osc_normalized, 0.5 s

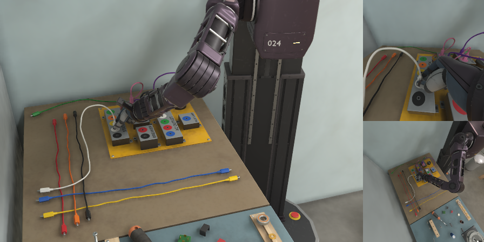R 102 -496 40, -2 -63 -77, -100 1 2, 0, tips 14 32 103, 14 49 106, 6 38 52, -8 36 47, -18 35 43. Base. Camera 1294 -310 829, -84 1 -55, 2 100 -1

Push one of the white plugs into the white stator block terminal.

[0.004, -0.004, 0.034, 0.000, 0.000, 0.000, 0.74, -0.018, -0.202, 0.083, -0.037, 0.219, 0.093, 0.000, 0.001, 0.020, 0.003, -0.006, 0.010, 0.001, -0.007, 0.013, 0.000, 0.000, 0.000]
